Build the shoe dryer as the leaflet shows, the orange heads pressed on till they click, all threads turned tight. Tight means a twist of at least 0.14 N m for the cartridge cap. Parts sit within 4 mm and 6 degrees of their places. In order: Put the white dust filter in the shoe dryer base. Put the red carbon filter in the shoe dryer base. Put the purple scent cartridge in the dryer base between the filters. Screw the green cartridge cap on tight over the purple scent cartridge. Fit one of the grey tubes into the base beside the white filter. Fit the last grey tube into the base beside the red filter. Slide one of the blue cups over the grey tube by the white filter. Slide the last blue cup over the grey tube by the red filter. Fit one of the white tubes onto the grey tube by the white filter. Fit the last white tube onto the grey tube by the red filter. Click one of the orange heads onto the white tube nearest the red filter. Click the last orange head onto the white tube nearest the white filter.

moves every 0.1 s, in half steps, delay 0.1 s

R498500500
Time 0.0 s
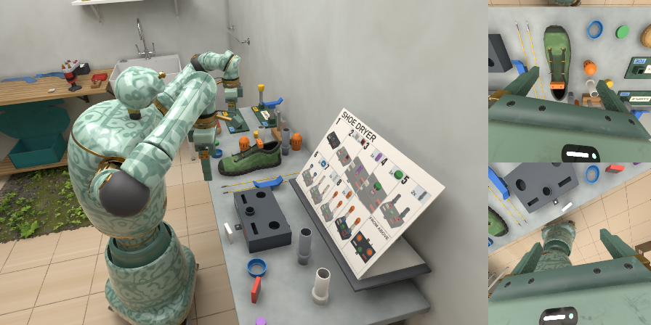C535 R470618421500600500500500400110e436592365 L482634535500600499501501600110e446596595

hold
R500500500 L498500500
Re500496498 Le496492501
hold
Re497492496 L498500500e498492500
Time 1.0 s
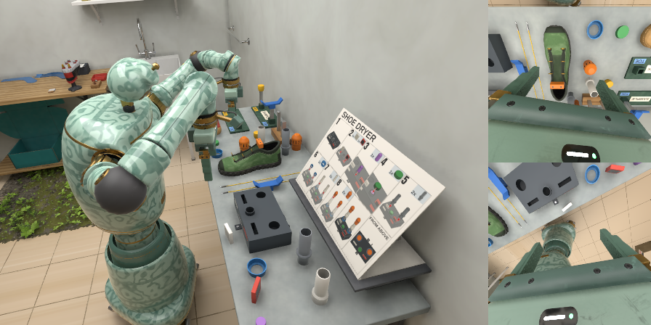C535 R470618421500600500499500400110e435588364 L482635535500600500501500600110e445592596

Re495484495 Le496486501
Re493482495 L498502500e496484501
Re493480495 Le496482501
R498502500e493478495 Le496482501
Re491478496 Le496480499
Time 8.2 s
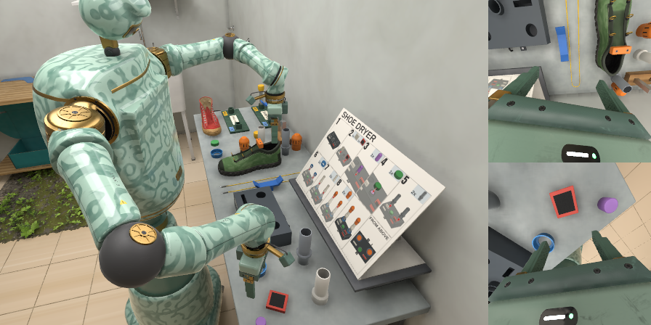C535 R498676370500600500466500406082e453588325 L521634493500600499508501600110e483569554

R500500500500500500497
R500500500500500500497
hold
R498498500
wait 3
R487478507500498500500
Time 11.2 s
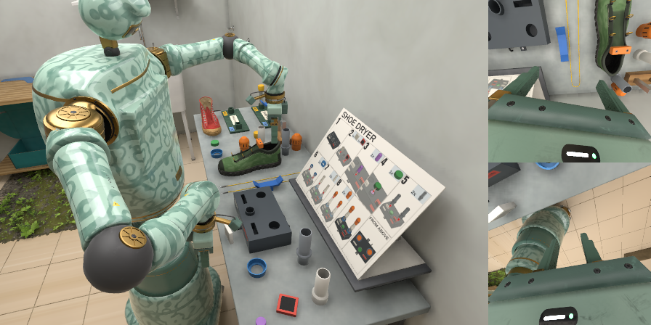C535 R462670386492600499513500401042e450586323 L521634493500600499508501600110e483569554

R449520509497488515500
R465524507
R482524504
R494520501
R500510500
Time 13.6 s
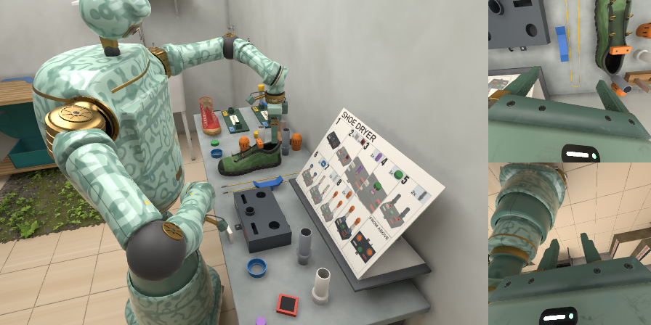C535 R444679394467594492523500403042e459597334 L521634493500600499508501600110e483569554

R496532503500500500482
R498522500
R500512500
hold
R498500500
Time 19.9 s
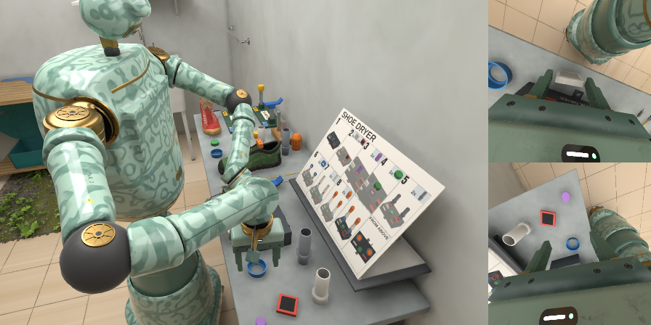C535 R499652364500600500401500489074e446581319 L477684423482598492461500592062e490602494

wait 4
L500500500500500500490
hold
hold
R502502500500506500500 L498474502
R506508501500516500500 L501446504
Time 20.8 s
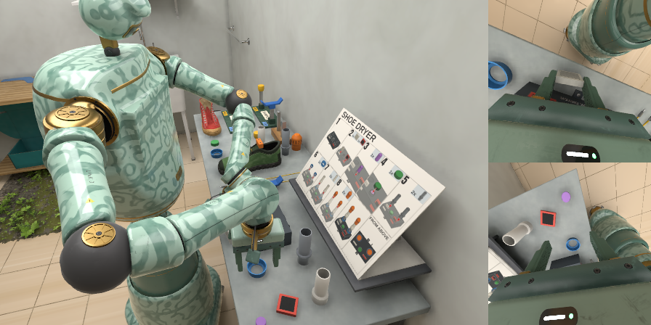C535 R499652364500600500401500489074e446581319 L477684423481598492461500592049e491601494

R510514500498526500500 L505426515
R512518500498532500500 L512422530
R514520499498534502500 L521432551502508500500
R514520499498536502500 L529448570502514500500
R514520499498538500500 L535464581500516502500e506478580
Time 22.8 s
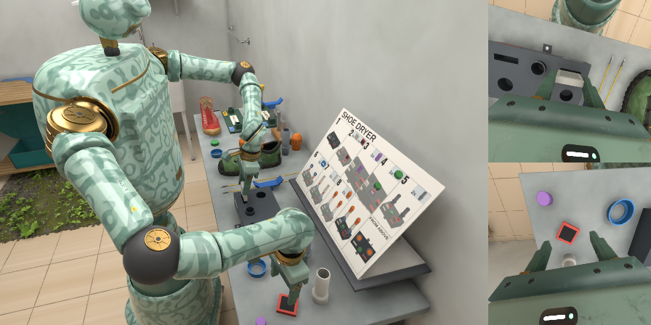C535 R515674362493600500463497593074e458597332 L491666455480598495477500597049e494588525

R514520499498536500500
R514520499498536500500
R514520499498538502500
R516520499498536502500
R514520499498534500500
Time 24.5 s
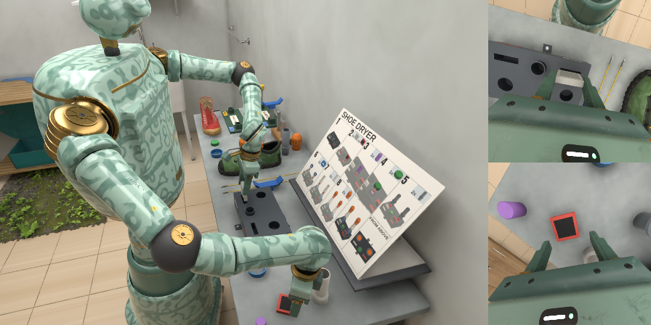C535 R523685361491600503528500596074e463606343 L491666455480598495478500597049e494588525

R493530495 L497512505
R498522498500500500488 L498508502
R498516500 L498508500
R498510500 L498510500
L498512500
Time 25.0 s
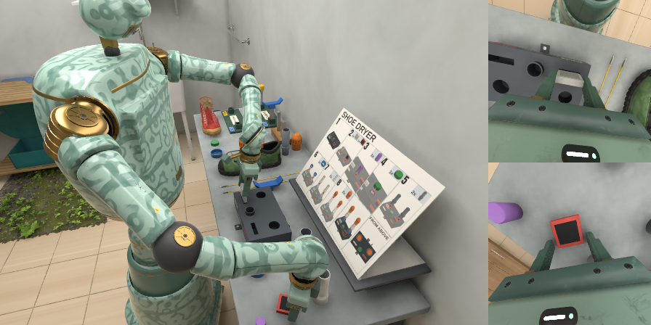C535 R522692360490599503528500596062e463609345 L490669455480598495478500598049e494590525

R500500500 L500512500
hold
hold
hold
R500498502500500500480 L500514500500500498500
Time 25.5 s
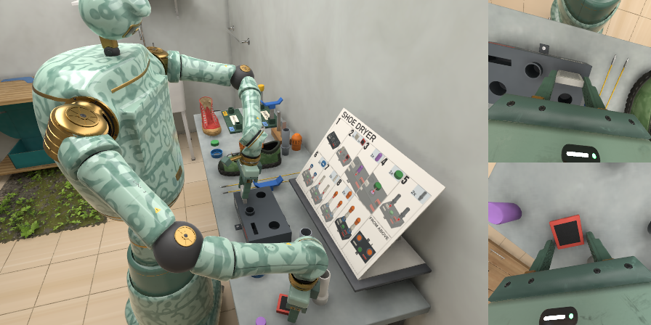C535 R522693360490599503528500596062e463609345 L490670455480598495478500598049e493591525

L498526500
R500500500 L498532500
L498532500
L500528500
L498524500
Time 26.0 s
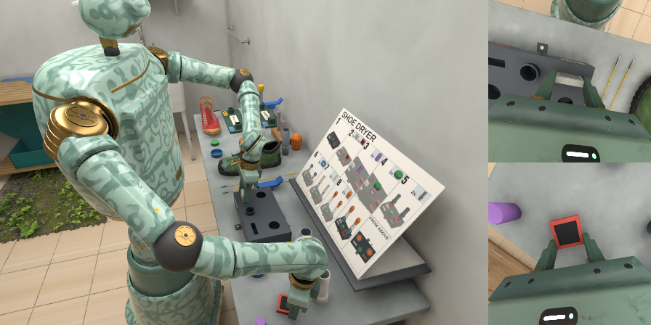C535 R522692360490599503528500596049e463609345 L490676455481598495478501598049e493594524

R500500500500500500490 L498516500
L498514500
R500500500
hold
R500496500
R500470500 L500508500
R500438500 L500502500500500500518
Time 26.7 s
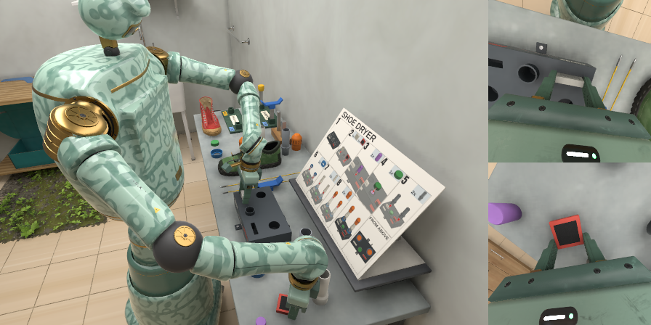C535 R522691360490599503528500596049e463607344 L490677455481598495478500598049e492595524

R498414502500498500500 L500500500
R496406509502496498500 L500494500
R495426513507488493500 L498470500
R495456515511478485500 L497438505
R495474517514474481500 L491420526502504498500
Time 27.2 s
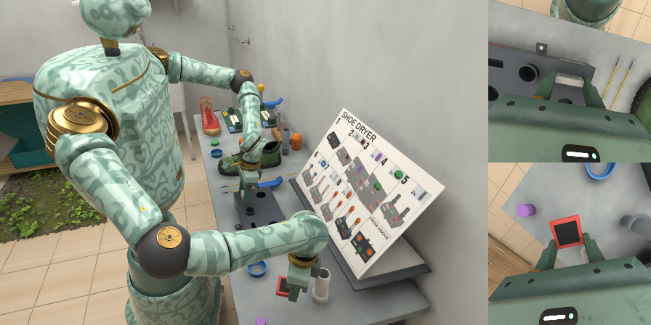C535 R521673362494600504524497597049e460599335 L490675455481598495478501598064e493593524

R494482520516472478500 L484426550502508498500
R494484522516472478500 L477452576500514498500
R493488524514472479500 L471480596499520496500
R493490526514474479500 L468498605499520496500
R491490526516474478500 L468506605501520496500
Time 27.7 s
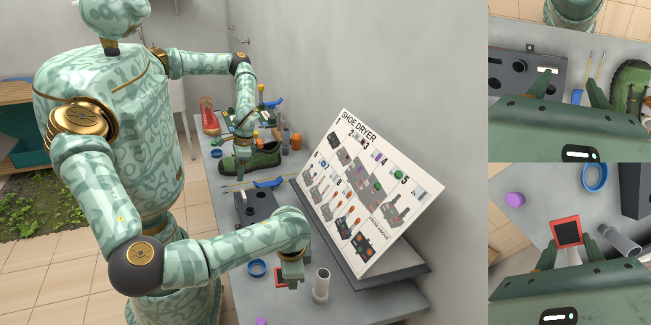C535 R520667368511597519493482598049e450599327 L485659474484599496490502599067e487582546

R491490526516474476500 L468508605501520496500
R491488526516478476500 L468508605501518496503
R490488531517480474500 L466508605502518498500
R488488533519482472500 L466508605502518498500
R488486533519482472500 L468510605501520496500
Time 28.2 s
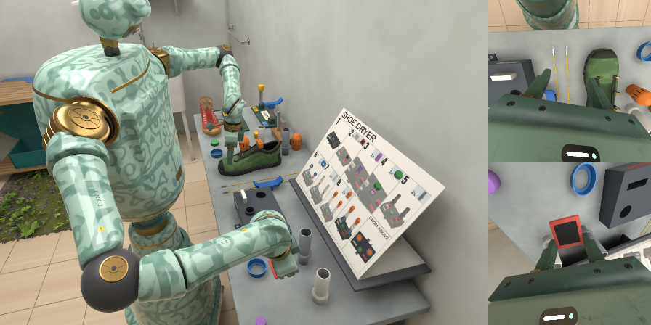C535 R518665375525590535469474591049e442600323 L478661499488599498506502600070e472581566

R486486533519482472500 L468510603501520496500
R486486533519484472500 L468508605501518496500
R486486533519488472500 L468508605501518496500
R487486535518492470500 L468508603501518496500
R485486538518496468500 L468506603501518496500
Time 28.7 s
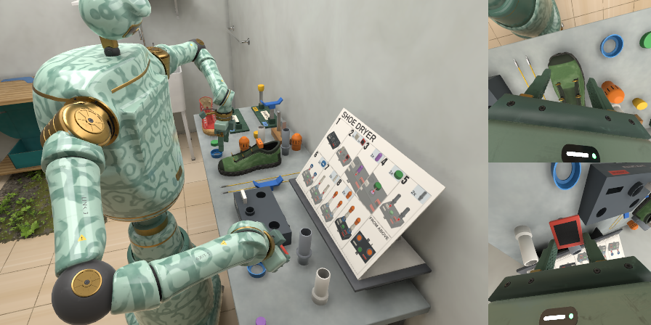C535 R515661384541574554447471580049e432603320 L470663527492600500523502597070e441577583

R485484538520496467500 L468506603499520496500
R483486538520496467500 L468508603499520496500
R484488540518504468500 L470508602501518496500e409480496
R484488542516512468500 L470508602501518496503e418484490
R483488544516514468500 L470514600501520496500e432486489
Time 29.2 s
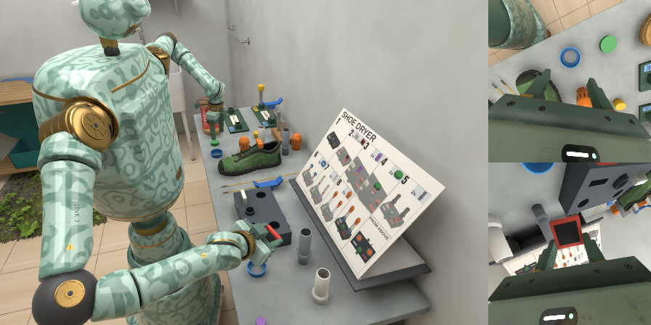C535 R510657396560546565437477574049e421610321 L461666558497600500541501591070e408569586

R481488545516514468500 L471524596501522496500e455492491
R480490543512520469500 L477546578499516496500e485502497
R479494539507526474500 L483562557500510498500e515514503
R479500535504532479500 L490562533e536512507
R479500537502532479500 L497550513502502500500e549504508
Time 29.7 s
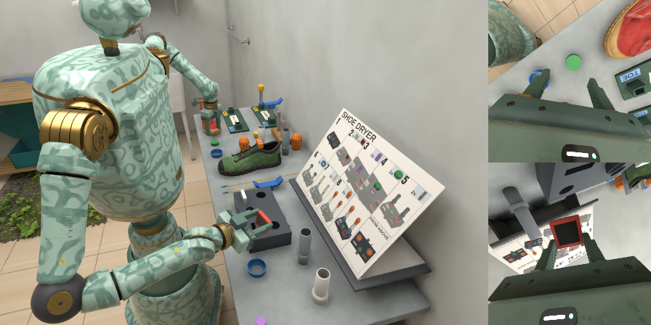C535 R506655407578522559444485581049e402631338 L455676578500600500553500585073e404570585

R479502539495532485500e406550677 L498536502e542502506
R481504537490534490500e415528691 L500524498e529502504
R482510532486534493500e434506673 L500512500e516500501
R485516528486530493500e455490638 Le508498500
R490528518493518495500e480492573
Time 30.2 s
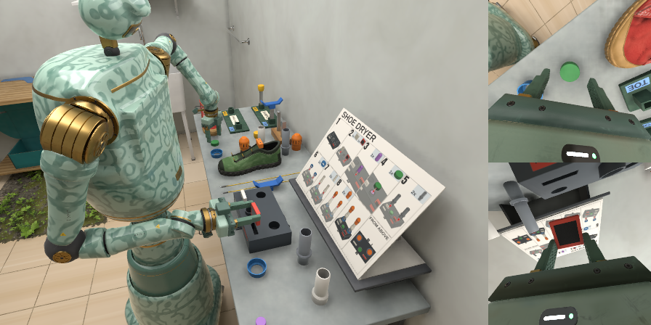C535 R500656417595513528472498596049e376642390 L454685579500600500554500584073e413571586

R493538514
R495534507
R498524500 L500500498
R500512500
hold
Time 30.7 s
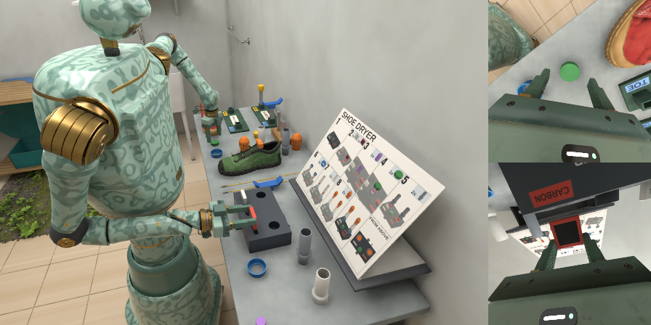C535 R498664419597512523477501597049e377642390 L454685579500600500554500584073e413571586

hold
R500498500
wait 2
R502506500498500500500
R505512497496500499500
R504512497
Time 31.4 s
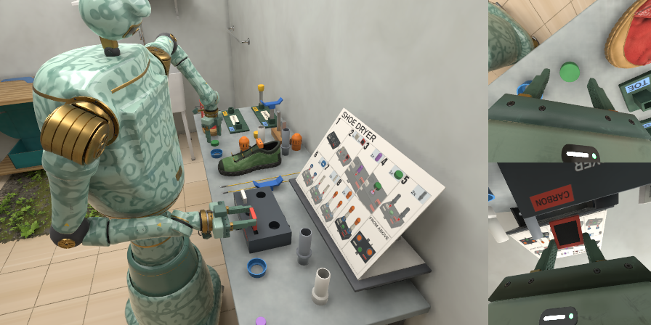C535 R499665420597512523477501597049e377642391 L454685579500600500554500584073e413571586

R500510498
R500510500
R500510500
R500510498
R500510498
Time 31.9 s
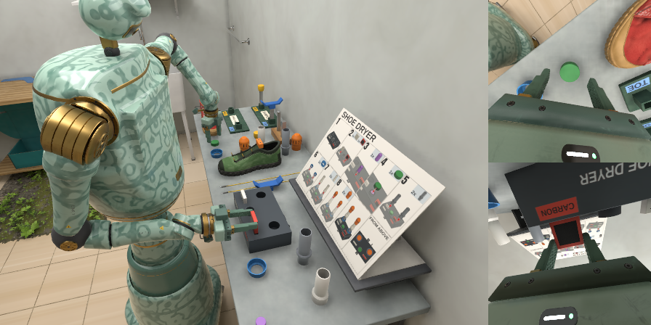C535 R499668419597511522477502597049e379643389 L454685579500600500554500584073e413571586

R500508500
hold
hold
hold
R500514500500498502500
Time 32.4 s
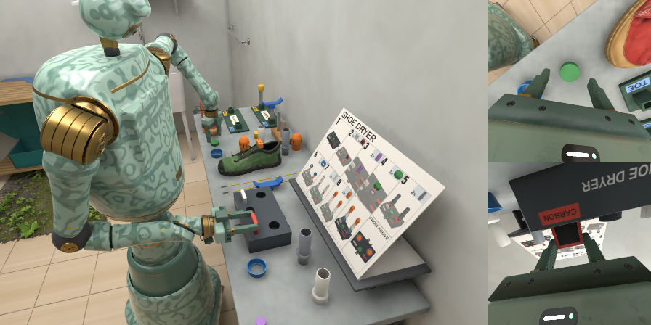C535 R499669419597511523477503597049e379643388 L454685579500600500554500584073e413571586

R500524500
R500532500
R500534500
R500530500
R500526500e509504486
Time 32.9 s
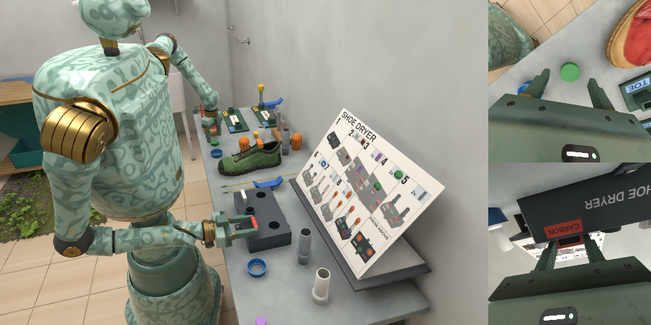C535 R499674419597510523476502597049e382644385 L454685579500600500554500584073e413571586

Re508502488
hold
R500514500
hold
L502494500
R500508500 L502468500
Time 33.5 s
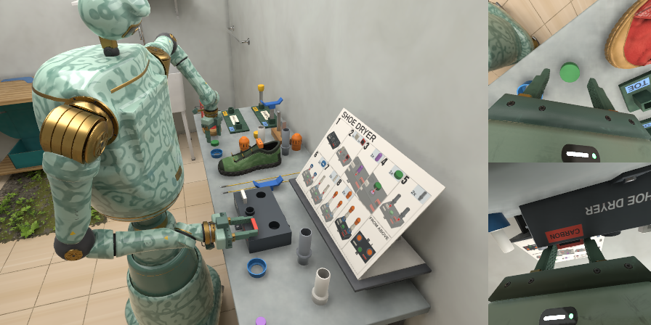C535 R499676419597510523477502597049e383644382 L454685579500600500554500584073e413570586

R500502500499500504513 L502440500
L503414495
R500494500 L507400486e440468486
R500468498 L515402466500498500500e454474487
R503442493498498502500 L528416447500494500500e480486494
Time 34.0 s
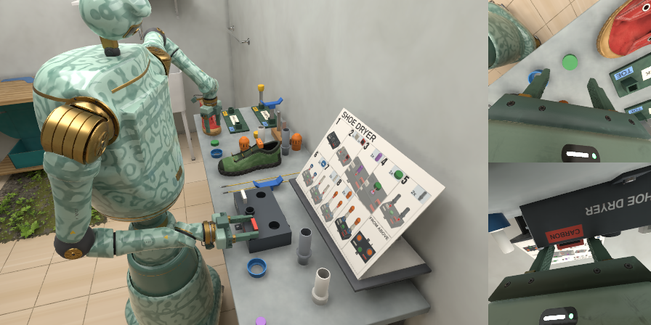C535 R499675419597511523476502597062e383644384 L455668578500600501554499584073e401564584

R503436487492494502500 L540444426500490500500
R503440483484488499500 L549470410498488500500
R504460479475484499500e494498483 L551492402498488500500
R503478475471480500500e504500469 L551502402500488500500
R503486473471478500500 L551506402500490500500
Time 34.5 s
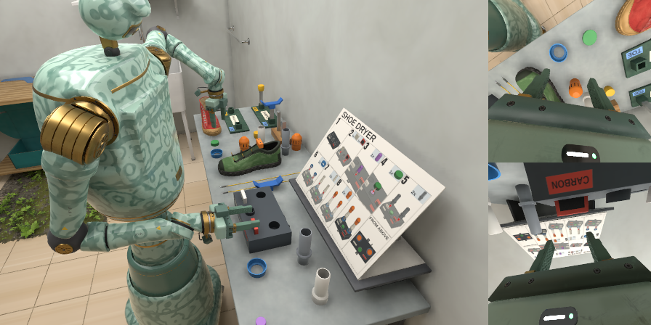C535 R500661415594516531467516593062e378642384 L467655555500600500545500589073e414567586

R502492471471478498500 L547508400498490500500
R504496469469480498500 L545508399498488498500
R502496471469480500500 L542508397500488498496
R501496473471480500500 L538508398500488500500
R501498473472478502500 L534508397498488500487
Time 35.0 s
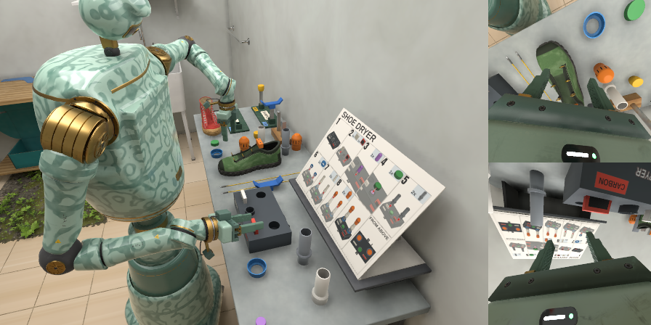C535 R501659408587525542451539578062e382642369 L478657531500600501537499593069e437576584

R501498473470478502500 L529508394498488498500e608534449
R501500473469480500500 L525508393500488498487e606532439
R501500475469480500500 L523508395500490500500
R501500475470478502500 L519508392498490500487
R499500474470478502500 L514508391498488498500
